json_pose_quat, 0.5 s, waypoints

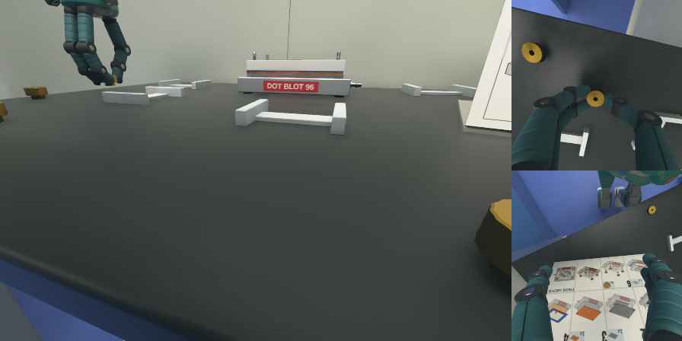R 330 -171 257, 0 0 -100, 0 100 0, 126, tips 0 -75 146, 12 74 147, -12 74 147. L 328 541 31, 0 1 -100, 87 49 0, 17, tips 0 18 145, 12 -17 146, -12 -16 146. Base. Head 40 25. Camera 156 59 51, 69 58 -42, 64 -77 0
{"right": {"position": [0.330, -0.171, 0.257], "rotation": [0.000, 0.000, 1.000, 0.000], "gripper": 0.126, "thumb": [0.000, -0.075, 0.146], "index": [0.012, 0.074, 0.147], "middle": [-0.012, 0.074, 0.147]}, "left": {"position": [0.328, 0.541, 0.031], "rotation": [0.003, -0.507, -0.862, -0.002], "gripper": 0.017, "thumb": [0.000, 0.018, 0.145], "index": [0.012, -0.017, 0.146], "middle": [-0.012, -0.016, 0.146]}, "base": [0.000, 0.000, 0.000], "head": [0.698, 0.437]}

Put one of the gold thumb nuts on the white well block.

{"left": {"position": [0.395, 0.500, 0.083], "rotation": [0.003, -0.250, -0.968, -0.001], "gripper": 0.002, "thumb": [0.000, 0.012, 0.143], "index": [0.012, -0.009, 0.144], "middle": [-0.012, -0.012, 0.145]}}
